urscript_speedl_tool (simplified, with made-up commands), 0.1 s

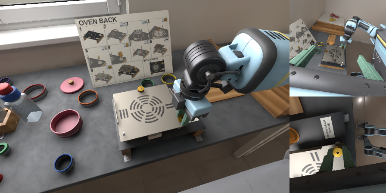R 121 378 242, 0 100 -1, 31 0 -95, 23. L -296 67 235, 92 32 24, 25 0 -97, 110. Base. Head -14 49. Camera 1286, 0 75 66, 100 0 0

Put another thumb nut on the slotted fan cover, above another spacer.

right: speedl(in_tool([0.000, 0.000, 0.000, 0.00, 0.00, 0.00]), a=5)
right: rq_move(255)
left: speedl(in_tool([0.000, 0.000, 0.000, 0.00, 0.00, 0.00]), a=5)
left: rq_move(0)
set_base([0.000, 0.000, 0.00])
set_head([0.00, 0.00])
